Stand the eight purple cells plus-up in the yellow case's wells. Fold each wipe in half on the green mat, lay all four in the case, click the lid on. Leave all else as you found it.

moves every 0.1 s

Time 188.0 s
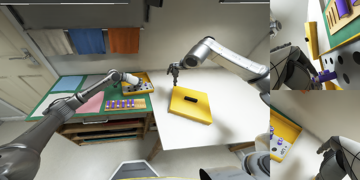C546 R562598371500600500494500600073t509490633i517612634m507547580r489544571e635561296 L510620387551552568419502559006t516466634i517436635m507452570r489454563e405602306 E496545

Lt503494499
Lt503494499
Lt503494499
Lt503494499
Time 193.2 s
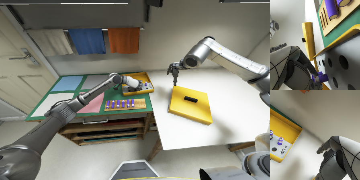C546 R562598371500600500494500600073t509490633i517612634m507547580r489544571e635561296 L510626387551552568419502559006t516466634i517436635m507452570r489454563e406605305 E496545

Lt503494498
Lt503494499
Lt503494499
Lt503494499
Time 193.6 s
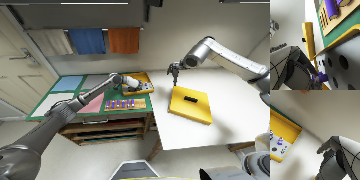C546 R562598371500600500494500600073t509490633i517612634m507547580r489544571e635561296 L510626387551552568419502559006t516466634i517436635m507452570r489454563e406605305 E496545

Lt503494499
Lt501497499i500503499
Lt500499500i500501500
Lt500501500i500499500
hold
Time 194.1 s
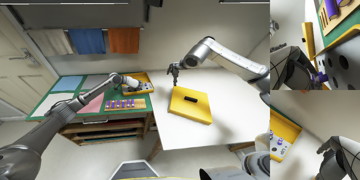C546 R562598371500600500494500600073t509490633i517612634m507547580r489544571e635561296 L510626387551552568419502559008t516467634i517435636m507452570r489454563e406605305 E496545

Lt500501500i500499500
Lt500501500i500499500
Lt500502500i500498500
Li500497500m500500501r500500501
